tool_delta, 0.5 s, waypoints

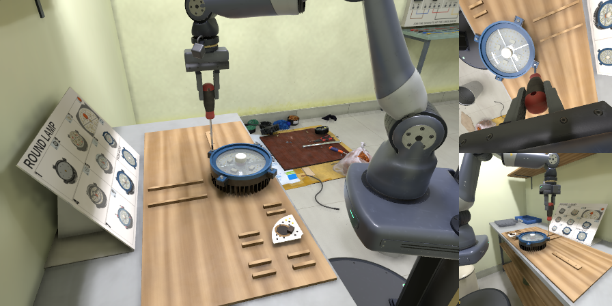R -64 294 785, 0 100 0, -99 0 -16, 31. Camera 545, -1 52 85, 100 2 0

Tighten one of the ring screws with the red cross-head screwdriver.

R502502500500501372490
